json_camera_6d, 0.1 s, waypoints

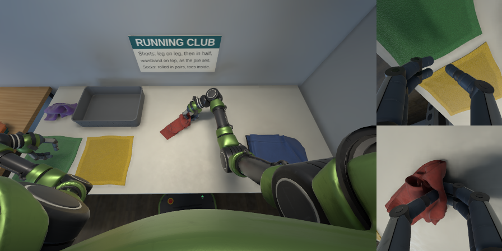R 3 -47 937, -31 49 82, 95 6 32, 2, tips 0 -8 142, 12 11 145, -12 11 145. L -672 128 717, 0 48 88, 61 -69 38, 20, tips 0 19 145, 12 -18 147, -12 -18 147. Base. Camera 1619, 0 -48 -87
{"right": {"position": [0.003, -0.047, 0.937], "rotation": [-0.102, -0.870, 0.482, 0.946, 0.064, 0.318], "gripper": 0.002, "thumb": [0.000, -0.008, 0.142], "index": [0.012, 0.011, 0.145], "middle": [-0.012, 0.011, 0.145]}, "left": {"position": [-0.672, 0.128, 0.717], "rotation": [-0.793, -0.536, 0.290, 0.610, -0.694, 0.383], "gripper": 0.020, "thumb": [0.000, 0.019, 0.145], "index": [0.012, -0.018, 0.147], "middle": [-0.012, -0.018, 0.147]}, "base": [0.000, 0.000, 0.000]}

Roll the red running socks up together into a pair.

{"right": {"position": [0.003, -0.048, 0.935], "rotation": [-0.111, -0.868, 0.484, 0.953, 0.045, 0.299], "gripper": 0.000, "thumb": [0.000, 0.015, 0.127], "index": [0.012, -0.011, 0.134], "middle": [-0.012, -0.011, 0.134]}, "left": {"position": [-0.672, 0.128, 0.718], "rotation": [-0.788, -0.542, 0.292, 0.616, -0.694, 0.373], "gripper": 0.020, "thumb": [0.000, 0.019, 0.145], "index": [0.012, -0.017, 0.147], "middle": [-0.012, -0.018, 0.147]}, "base": [0.000, 0.000, 0.000]}
